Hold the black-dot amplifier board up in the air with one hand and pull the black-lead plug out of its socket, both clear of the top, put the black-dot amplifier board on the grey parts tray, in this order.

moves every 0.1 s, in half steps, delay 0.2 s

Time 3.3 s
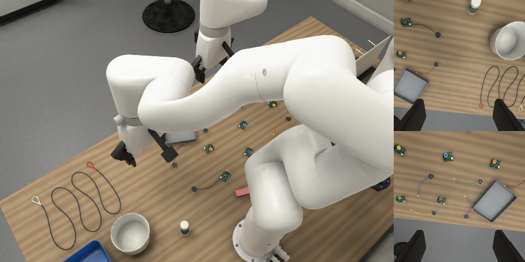C556 R511673422500600500431500428089e616591429 L469671352500600500431500428089e569586321

hold
Re499500510
Re498502526
Re497504538
R500500500e497506542
Re495508544
Re493510547
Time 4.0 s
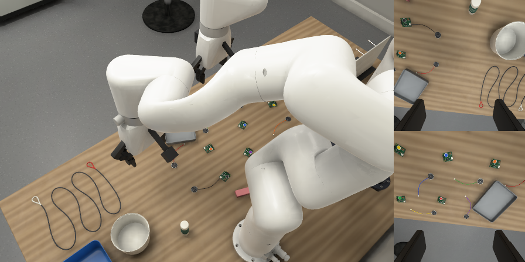C556 R511673422500600500431500428089e616592435 L469671352500600500431500428089e569586321

Re494514551
Re492518553
Re490524557
Re486530559
Re484536561
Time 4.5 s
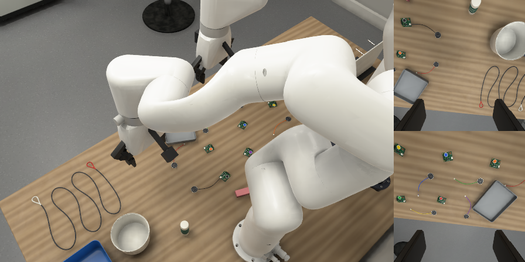C556 R511673422500600500431500428089e614594445 L469671352500600500431500428089e569586321

R504500504498500500460e494532559 L504502500500502500460
R515500517494500504460e522510549 L510504501496508498460
R533500534489500511460e559484544 L522508502494516494460
R554500554481500517460 L536514505489526493460
R569500569476500522460 L544520505485532491465
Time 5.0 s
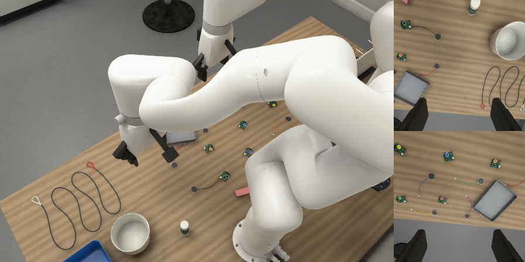C556 R513673424497600498431497428083e614600459 L470672352501600498428499431080e569586321

R578504580472500526460 L551522506483536489500
R580504576470498526460e640514574 L550522502485536489500
R576502573470498526462 L552520504483538491500
R563500562470500526500 L550520504483536493500
R541500537470500526500 L551520506481536493500
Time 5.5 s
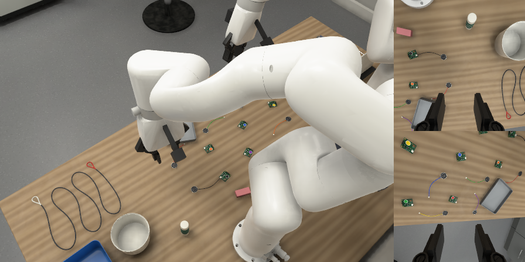C556 R530673442477595477435467432040e644595473 L482677353507599485411500454041e570587319

R524500520470500526500 L550522504481536493500
R508498505470498526500 L549520506482538495500
R502500502470500528500 L550522504482536497500
R498498500472500528500 L548522504482536499500
R498498496474500526500 L548520504482536499500
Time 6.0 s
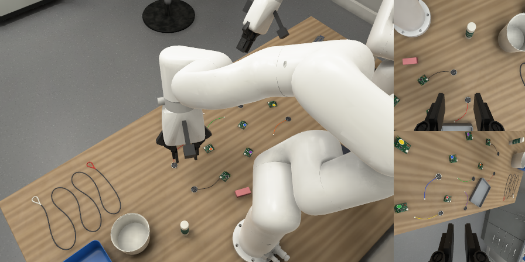C556 R538672449457578455446438444016e666610488 L494682355504595468401499485041e573588316

R498498498479500520500 L549520506482538499500
R500500498487500513500 L549520506480536501500
L549520506480536503500
L549520506482536503500
L548522504482538505500
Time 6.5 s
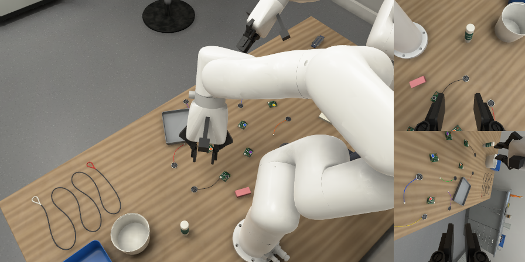C556 R537672449445561443458420456016e674626496 L507687357491588453401499516041e576589312

L547522507482536505500
L547520507482536507500
L547520507484536507500
R500500500498500500500 L545526507487536509500
L536540505486532507500
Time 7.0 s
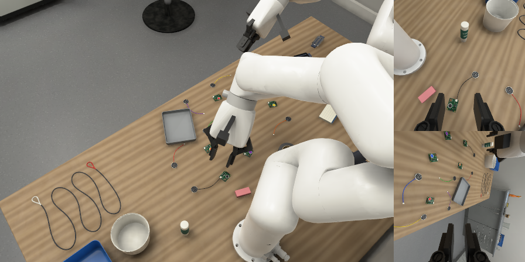C556 R537672449445560443459420456016e674626496 L518692358471579446412499547041e577589309

L522558504488526507500
L510568501492518505500e486494555
L504560502496514504500e496500548
L502544502498508502500
L500522500500504500500
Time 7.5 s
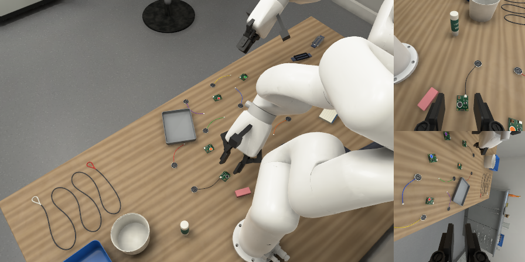C556 R537672449445560442459420457016e674627496 L525704359454571447425500566041e574588315

hold
hold
hold
L496512502
L492524505
